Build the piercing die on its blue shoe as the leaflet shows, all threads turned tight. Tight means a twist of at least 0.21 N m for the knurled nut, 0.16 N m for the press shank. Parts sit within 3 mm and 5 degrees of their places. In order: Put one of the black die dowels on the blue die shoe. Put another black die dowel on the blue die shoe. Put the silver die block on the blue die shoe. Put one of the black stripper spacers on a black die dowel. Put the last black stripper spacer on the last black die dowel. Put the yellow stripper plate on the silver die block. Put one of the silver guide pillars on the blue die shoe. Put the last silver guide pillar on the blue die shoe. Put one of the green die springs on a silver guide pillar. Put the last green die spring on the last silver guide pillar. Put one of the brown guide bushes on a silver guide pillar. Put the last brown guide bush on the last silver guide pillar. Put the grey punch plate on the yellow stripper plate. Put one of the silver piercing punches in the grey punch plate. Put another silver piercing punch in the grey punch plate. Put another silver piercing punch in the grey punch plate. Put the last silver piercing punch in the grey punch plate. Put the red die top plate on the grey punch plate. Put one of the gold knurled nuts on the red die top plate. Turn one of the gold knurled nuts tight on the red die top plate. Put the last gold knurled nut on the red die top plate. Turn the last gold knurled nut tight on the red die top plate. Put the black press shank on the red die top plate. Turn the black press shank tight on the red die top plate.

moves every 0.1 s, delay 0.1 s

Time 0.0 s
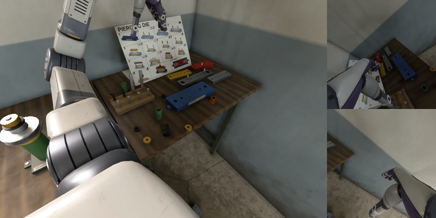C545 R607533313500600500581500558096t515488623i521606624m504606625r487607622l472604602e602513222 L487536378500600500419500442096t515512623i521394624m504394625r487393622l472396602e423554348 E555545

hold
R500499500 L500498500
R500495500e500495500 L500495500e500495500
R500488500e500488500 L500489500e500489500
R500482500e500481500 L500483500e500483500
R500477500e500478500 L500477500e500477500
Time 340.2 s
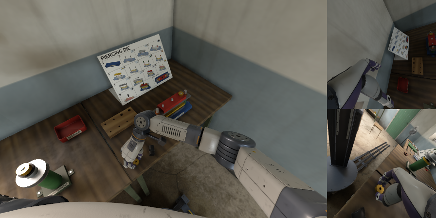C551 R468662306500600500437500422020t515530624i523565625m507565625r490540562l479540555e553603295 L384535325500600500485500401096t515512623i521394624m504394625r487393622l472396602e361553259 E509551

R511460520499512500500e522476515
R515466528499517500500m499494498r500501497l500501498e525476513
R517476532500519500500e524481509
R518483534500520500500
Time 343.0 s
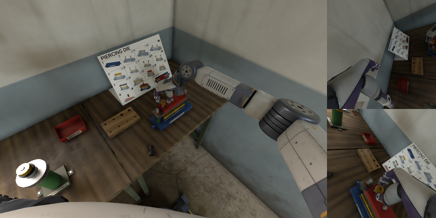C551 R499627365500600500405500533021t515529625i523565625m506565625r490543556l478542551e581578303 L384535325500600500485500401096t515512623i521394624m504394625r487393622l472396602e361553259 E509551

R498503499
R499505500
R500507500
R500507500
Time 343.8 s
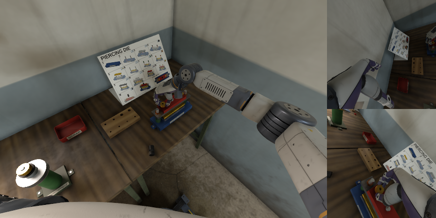C551 R498631365499600500405499533021t515529625i523565625m506565625r490543556l478542551e580581303 L384535325500600500485500401096t515512623i521394624m504394625r487393622l472396602e361553259 E509551

R500503500
hold
R500500500
hold
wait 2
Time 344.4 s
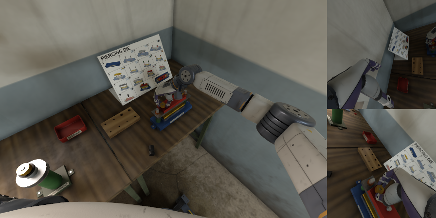C551 R498632365499600500405499533021t515529625i523564625m506565625r490543556l478542551e580581303 L384535325500600500485500401096t515512623i521394624m504394625r487393622l472396602e361553259 E509551

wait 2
R499500500501502500500t501512497i500494498m500494498
R498500500502505501500t501513496i500493498
R498500499502513501500t501514496
R499500499501521501500m500494497
R499500500500532501500t502514496i499495498e508505495
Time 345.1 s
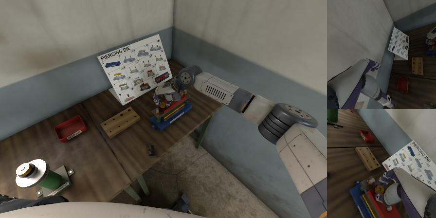C551 R498632365498600502408498540020t514529624i524563625m506564625r490543556l478542551e582581302 L384535325500600500485500401096t515512623i521394624m504394625r487393622l472396602e361553259 E509551

R499500500499539500500
R499500500499546501500t503510498i499497499m500495498
R499500500499549501500t504511497i499496499m500494498
R499500500500552501500t504513497i499495499m500493498
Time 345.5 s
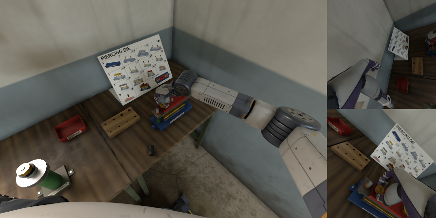C551 R498632365499600501437498577020t513529624i524563625m506565625r490543556l478542551e583584300 L384535325500600500485500401096t515512623i521394624m504394625r487393622l472396602e361553259 E509551

R499500500500552501500t503514496i499494498
R499499500500547500500
R500499500499540500500m499492497
R500499500499526500500
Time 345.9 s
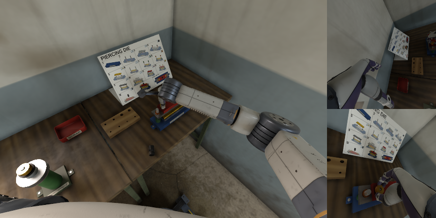C551 R497632365498600502498498600019t515530624i524563625m507565625r490543556l478542551e574589301 L384535325500600500485500401096t515512623i521394624m504394625r487393622l472396602e361553259 E509551

L500500500
hold
hold
R500499500500496499500t501509498i499496499m500495498e503496502
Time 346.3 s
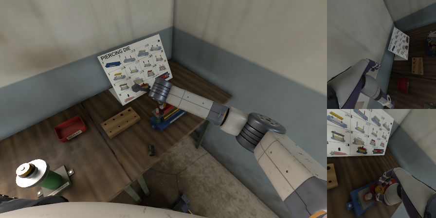C551 R498632365498600502521498598019t515530624i524563625m506565625r490543556l478542551e568591301 L384535325500600500485500401096t515512623i521394624m504394625r487393622l472396602e361553259 E509551

R500499500500491499500t500502500i500499500m500499500e508495501
R500498500500483500500t500498500i500501500m500502500
R500498500500473500500t500497500i500504500m500504500
R501498500501462500500t499497500i500504500m500504500
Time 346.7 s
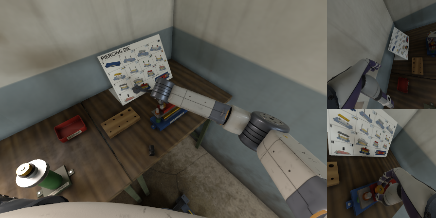C551 R498632365499600502510498600022t516528625i524564625m506566625r490543556l478542551e571589301 L384535325500600500485500401096t515512623i521394624m504394625r487393622l472396602e361553259 E509551

R501500500501452499500e533487497
R501501500501449499500t500498500i500501500
R501500500501449499500i500501500r500500503l500500503
R500500500500452500500i500501500r500497506l500499504e511483503
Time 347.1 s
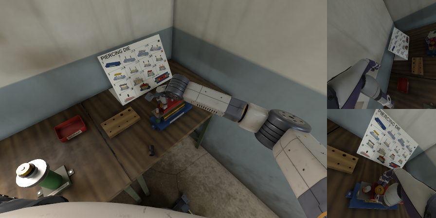C551 R497631365499600502454498589029t515525625i524568625m506569625r490543556l478542551e581585301 L384535325500600500485500401096t515512623i521394624m504394625r487393622l472396602e361553259 E509551

R500500500500454500500i500502500r500499504l501498506
R500501501500458500500r500497504e494487507
R500502500500462500500r500498503l500500502
R500501500501470501500r500499503l500500502
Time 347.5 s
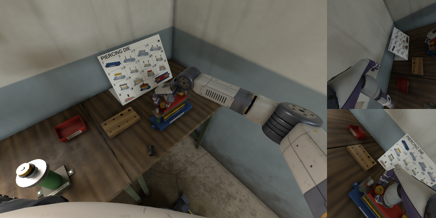C551 R498632365499600502412499547030t515524625i524570625m506570625r490541562l479540557e583580302 L384535325500600500485500401096t515512623i521394624m504394625r487393622l472396602e361553259 E509551

R499501499500483501500
Rr500501502
R500500500500499500500l500499501
hold
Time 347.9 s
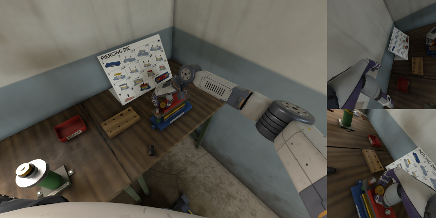C551 R497632365498600502402498521031t515524625i524570625m506570625r490540565l479540559e579580303 L384535325500600500485500401096t515512623i521394624m504394625r487393622l472396602e361553259 E509551

hold
R501500501500501500500t500504500i500498501m500497500
Rt500506500i500496501m500495500
R501500501500502499500t500506500i500495500
R500500500t499500500i500493500m500495500
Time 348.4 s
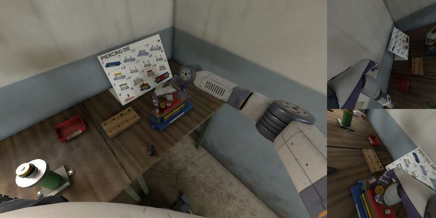C551 R498632365498600502402498522026t515527625i524568626m506567625r490540566l478539560e579580303 L384535325500600500485500401096t515512623i521394624m504394625r487393622l472396602e361553259 E509551

R500500500500502500500i500494500m500495500
R500501500500503500500i500494500m501500500
R500501500500511500500t500503499i500498499m500499499
R501501500500520500500t501510498i499497499m500497499r500500499l501500499
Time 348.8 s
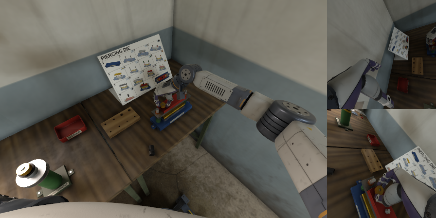C551 R498632365498600502403498524022t515526625i524562626m506564626r490540566l478539560e580580303 L384535325500600500485500401096t515512623i521394624m504394625r487393622l472396602e361553259 E509551

R501500500500531501500t501514497i499495498m500494498r500500497l501500497
R501500500499538501500e511500496
R500500500499543501500t501511497m499493497r500500497l501500497
R500500500499546501500t501511497i498493498m499492497r500500497l501501497
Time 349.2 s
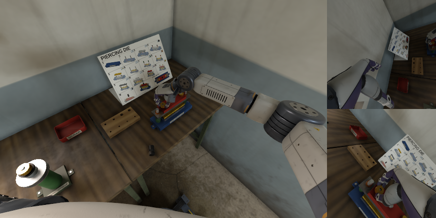C551 R498632365499600502418498557019t515529625i524562626m507564626r490540563l479539557e584579302 L384535325500600500485500401096t515512623i521394624m504394625r487393622l472396602e361553259 E509551

R500500500500548501500t502513497m499491497r500500497
R500500500500552501500t502514496i498492498r500500497l500500498
R500500500499554501500r500501497l500500498
R500500500499549501500l500500498
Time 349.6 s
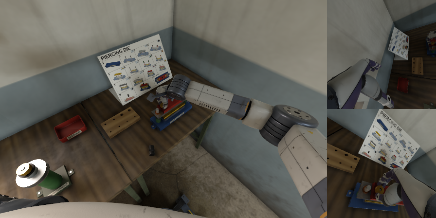C551 R498632365498600502466498594019t515529625i524562626m506564626r490540560l479540554e581583302 L384535325500600500485500401096t515512623i521394624m504394625r487393622l472396602e361553259 E509551

R500500500499539500500i499491497r499501498l500501498e469505505
R501500499500524499500
R501500499500511499500t501512497i499493498m500493497r500501499l500501499
Rt501514496m500492496l500501499
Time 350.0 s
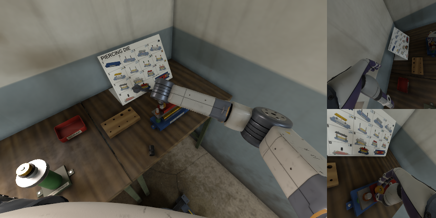C551 R498632365498600502519498598019t515529624i524561626m506564626r490541557l479541552e570586303 L384535325500600500485500401096t515512623i521394624m504394625r487393622l472396602e361553258 E509551

Ri498492498r500501499
Ri498492497r499501499
R500499499499498500500t500508498i499495498m500495498r500501500
R500499499499494500500t500501500i500499500m500499500r500500501
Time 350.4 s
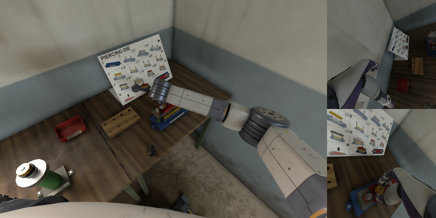C551 R498632365499600503521498598019t515529624i524562626m506564625r490542556l478541551e569586303 L384535325500600500485500401096t515512623i521394624m504394625r487393622l472396602e361553259 E509551

R500498499500488500500t500498500i500502500m500502500
R501498499500479500500t500496500i500504500m500504500r500499500
R500498500500468500500t499494500i500509500m500506500r500499501l500499501
R500499500500457499500t499496500i500508499m500505500r500499502l500499503e531489496
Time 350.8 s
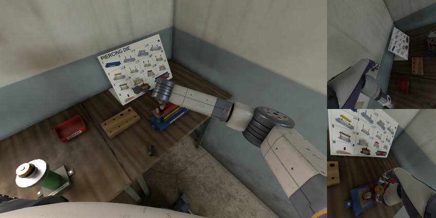C551 R498632365499600502507498600024t516526625i524565626m506566625r490542557l478542551e572586303 L384535325500600500485500401096t515512623i521394624m504394625r487393622l472396602e361553259 E509551

R500499501501450499500t500499500i500504500m500502500r500499507l500499503
R501499500501450500500i500500499l501499506e526483498
R501499501501452500500i500498500r500499504l500500504e517480501
R500500500501455500500r500500502l500500503
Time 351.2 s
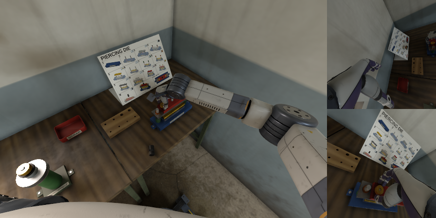C551 R498631365499600502449498586033t515523625i524571626m506571625r490540563l478540555e583581302 L384535325500600500485500401096t515512623i521394624m504394625r487393622l472396602e361553259 E509551

R500500501501457500500r500500502l500500502
R500501501500460500500
R500501501500463500500
R499502500500472500500l501499501
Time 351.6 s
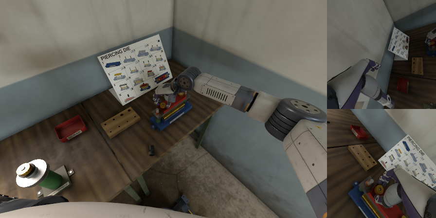C551 R498632365499600502410499545032t515523625i524570625m506570625r490540565l478540559e583577303 L384535325500600500485500401096t515512623i521394624m504394625r487393622l472396602e361553259 E509551

hold
hold
R500500499500499500500
hold
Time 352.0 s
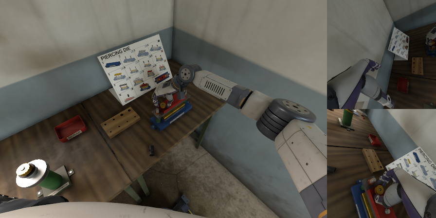C551 R498632365499600502402498521032t515523625i524570625m506570625r490540566l479539560e579579304 L384535325500600500485500401096t515512623i521394624m504394625r487393622l472396602e361553259 E509551

R500500500
Rt500506500i500495500m500495500
R500500501500501500500
R500500500500502500500t500506500i500494500m500495500
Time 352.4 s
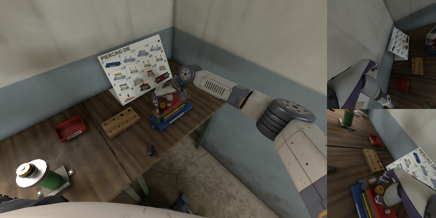C551 R498632365499600502402498521029t515525625i524569626m506569625r490540566l479539560e579579304 L384535325500600500485500401096t515512623i521394624m504394625r487393622l472396602e361553259 E509551

Rt500500499i500494500m500495500
R500500500500502500500i500494500m500495500
R500500500500502500500t500504499i499499499m500499499
R501500500500504500500t501511498i499498499m500498498r500500499l500500499
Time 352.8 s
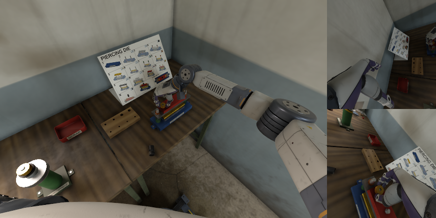C551 R497632365499600502403498523022t515526624i524562626m506564626r490540566l479539560e579579304 L384535325500600500485500401096t515512623i521394624m504394625r487393622l472396602e361553259 E509551

R501500500500511501500t501517496i499496498m500495497r500500497l500500497
R501500500500520501500t501516496i499493498m500493497l501500497
R500500500500531501500r500500497e512506494
R500500500499539500500r500500497l501501497e509511493
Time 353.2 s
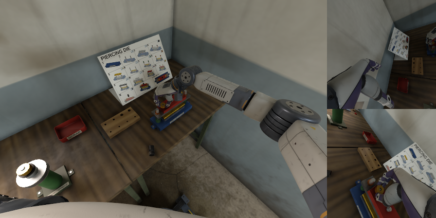C551 R498632365498600502407498536019t515529624i524563625m506565625r490540563l479539557e582578303 L384535325500600500485500401096t515512623i521394624m504394625r487393622l472396602e361553259 E509551

R500500500499545501500
R500500501499548501500t502514496r500500497l500500498
R500500501500550501500r500500497l500500498
R500500501500554501500
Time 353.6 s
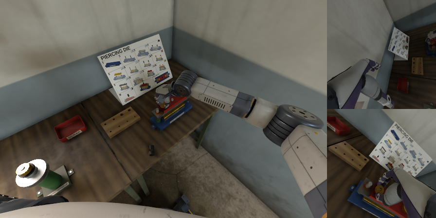C551 R498632365499600501439498580019t515530624i524563625m506565625r491540560l479540554e584582301 L384535325500600500485500401096t515512623i521394624m504394625r487393622l472396602e361553259 E509551

R500500500500554501500
R500500500500548501500r499501499l500501499
R500500500500536500500e471504504
R501499500499520500500
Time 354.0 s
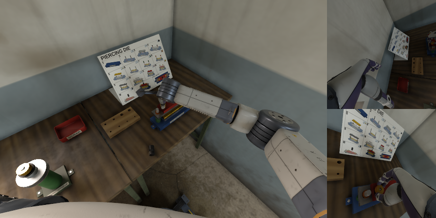C551 R498632365498600502504498600019t515530624i524563625m506565625r490540558l479540552e573588301 L384535325500600500485500401096t515512623i521394624m504394625r487393622l472396602e361553259 E509551

Rr500501499l500501499
hold
hold
R500499500500496499500t501510497i499495498m500494498
